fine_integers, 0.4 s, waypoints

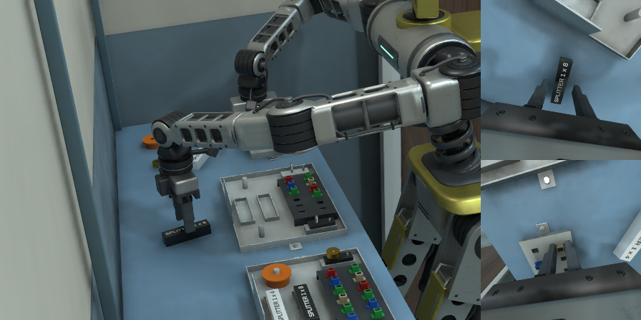R 338 -326 31, 0 0 -100, 100 0 0, 18. L 550 3 44, 0 0 -100, -23 97 0, 46. Base. Camera 579 1427 897, -10 -88 -46, -98 16 -10
33815,-32552,3128,22218,22206,10,1772,54996,314,4367,3717,-31191,47,4598,0,0,0

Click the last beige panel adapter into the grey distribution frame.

33821,-32550,2892,22216,22198,8,773,54993,307,4361,3714,-31191,46,4598,-8,-1,1
